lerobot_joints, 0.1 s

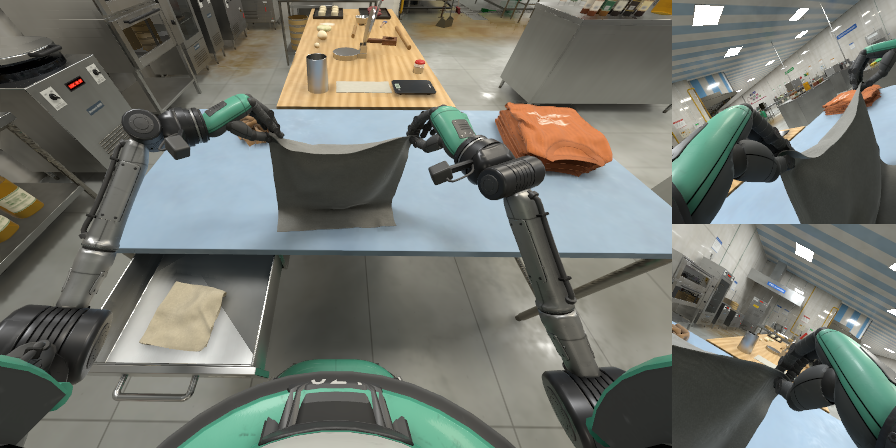R joints 12 27 -5 123 27 -41 13, 564 -172 1056, 67 30 -69, 69 12 72, 0, tips 16 44 122, 21 57 125, 4 55 124, -13 53 122, -28 55 109. L joints 30 34 -10 100 92 -54 -35, 564 131 1063, 30 -63 -72, -53 52 -67, 0, tips 14 -41 125, 20 -52 126, 3 -49 127, -13 -47 122, -27 -49 109. Torso joints 287. Base. Head 0 48. Camera 113 0 1334, 61 0 -80, 0 -100 0
{"right_j1.pos": 11.8, "right_j2.pos": 26.6, "right_j3.pos": -5.3, "right_j4.pos": 123.3, "right_j5.pos": 26.5, "right_j6.pos": -40.6, "right_j7.pos": 12.9, "right_grip.pos": 0, "right_thumb_x.pos": 16.0, "right_thumb_y.pos": 44.2, "right_thumb_z.pos": 121.9, "right_index_x.pos": 21.4, "right_index_y.pos": 57.4, "right_index_z.pos": 124.6, "right_middle_x.pos": 4.5, "right_middle_y.pos": 55.1, "right_middle_z.pos": 124.0, "right_ring_x.pos": -12.6, "right_ring_y.pos": 52.6, "right_ring_z.pos": 121.6, "right_little_x.pos": -27.5, "right_little_y.pos": 54.5, "right_little_z.pos": 109.4, "left_j1.pos": 30.4, "left_j2.pos": 33.5, "left_j3.pos": -10.0, "left_j4.pos": 99.6, "left_j5.pos": 91.7, "left_j6.pos": -53.8, "left_j7.pos": -34.8, "left_grip.pos": 0, "left_thumb_x.pos": 14.0, "left_thumb_y.pos": -41.1, "left_thumb_z.pos": 124.9, "left_index_x.pos": 20.0, "left_index_y.pos": -52.1, "left_index_z.pos": 126.1, "left_middle_x.pos": 2.9, "left_middle_y.pos": -49.4, "left_middle_z.pos": 126.6, "left_ring_x.pos": -12.7, "left_ring_y.pos": -47.2, "left_ring_z.pos": 121.8, "left_little_x.pos": -27.1, "left_little_y.pos": -48.7, "left_little_z.pos": 109.3, "t1.pos": 287.2, "forward.pos": 0.0, "left.pos": 0.0, "turn_left.pos": 0.0, "pan.pos": 0.0, "tilt.pos": 48.0}

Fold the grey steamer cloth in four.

{"right_j1.pos": 12.9, "right_j2.pos": 26.4, "right_j3.pos": -6.5, "right_j4.pos": 119.6, "right_j5.pos": 26.8, "right_j6.pos": -38.0, "right_j7.pos": 11.8, "right_grip.pos": 0, "right_thumb_x.pos": 16.9, "right_thumb_y.pos": 52.8, "right_thumb_z.pos": 118.8, "right_index_x.pos": 20.4, "right_index_y.pos": 50.2, "right_index_z.pos": 122.1, "right_middle_x.pos": 4.6, "right_middle_y.pos": 52.8, "right_middle_z.pos": 123.0, "right_ring_x.pos": -12.6, "right_ring_y.pos": 52.9, "right_ring_z.pos": 121.6, "right_little_x.pos": -27.4, "right_little_y.pos": 54.9, "right_little_z.pos": 109.4, "left_j1.pos": 31.8, "left_j2.pos": 31.9, "left_j3.pos": -11.0, "left_j4.pos": 95.8, "left_j5.pos": 91.9, "left_j6.pos": -53.8, "left_j7.pos": -37.8, "left_grip.pos": 0, "left_thumb_x.pos": 16.8, "left_thumb_y.pos": -61.3, "left_thumb_z.pos": 117.0, "left_index_x.pos": 19.5, "left_index_y.pos": -37.8, "left_index_z.pos": 121.1, "left_middle_x.pos": 4.2, "left_middle_y.pos": -43.4, "left_middle_z.pos": 123.0, "left_ring_x.pos": -12.7, "left_ring_y.pos": -47.8, "left_ring_z.pos": 121.8, "left_little_x.pos": -27.2, "left_little_y.pos": -49.3, "left_little_z.pos": 109.3, "t1.pos": 287.2, "forward.pos": 0.1, "left.pos": 0.0, "turn_left.pos": 0.0, "pan.pos": -0.1, "tilt.pos": 48.0}
